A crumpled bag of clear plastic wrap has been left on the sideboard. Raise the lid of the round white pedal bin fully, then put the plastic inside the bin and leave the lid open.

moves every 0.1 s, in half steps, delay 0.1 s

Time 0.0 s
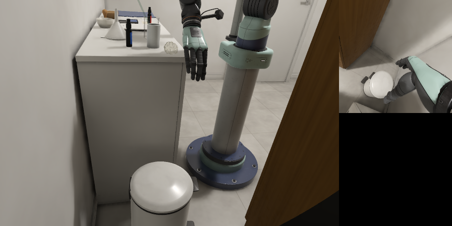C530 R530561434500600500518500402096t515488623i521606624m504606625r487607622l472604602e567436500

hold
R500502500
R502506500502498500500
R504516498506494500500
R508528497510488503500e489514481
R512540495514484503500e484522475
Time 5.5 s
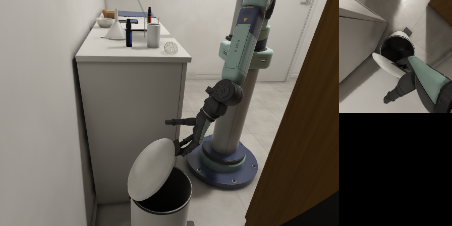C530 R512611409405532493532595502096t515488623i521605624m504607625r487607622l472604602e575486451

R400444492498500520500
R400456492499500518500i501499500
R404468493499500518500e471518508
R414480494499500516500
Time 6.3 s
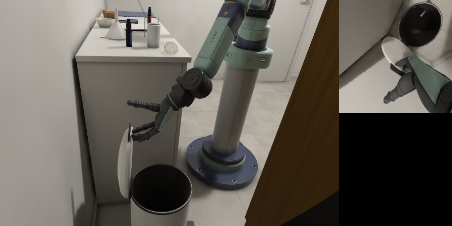C530 R479596407401511494511599501096t515488623i521602625m504607625r487607622l472604602e566490453

Ri500502499
hold
hold
R520490500496504496500
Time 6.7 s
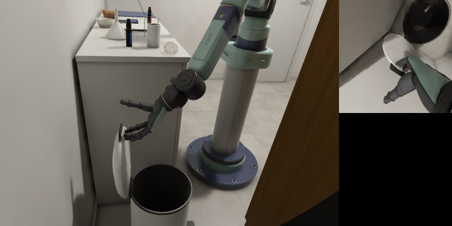C530 R475596406401509493509600501096t515488623i521603625m504607625r487607622l472604602e565492453

R544476503493508489500
R567458511489516483500
R574448524486522479500
R570438535482526475500
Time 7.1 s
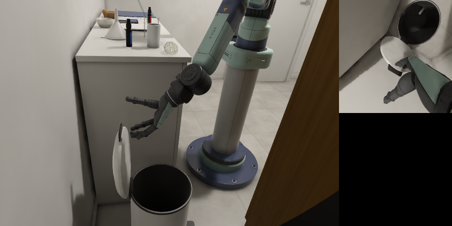C530 R481592407401514497514599496096t515488623i521601626m504607625r487607622l472604602e567485455

R557436546480528472500
R544432555480530472500
R536434559482530473500
R531432563482530471500
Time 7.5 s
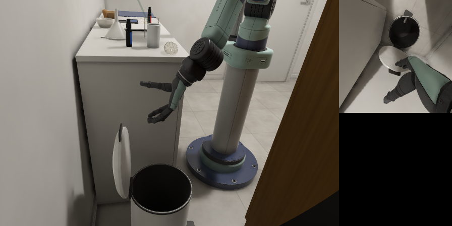C530 R493582415405530511528594481096t515488623i521601626m504607625r487607622l472604602e567467463

R529434562480530470500
R527432564480530470500
R527434562480530472500
R527434562480530472500
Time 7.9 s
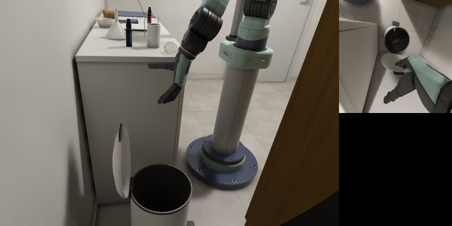C530 R499570427415548523539585464096t515488623i521601626m504607625r487607622l472604602e563451479

R527436562480530472500
R523438562480530472500
R520442560480530472500
R518446556480530474500
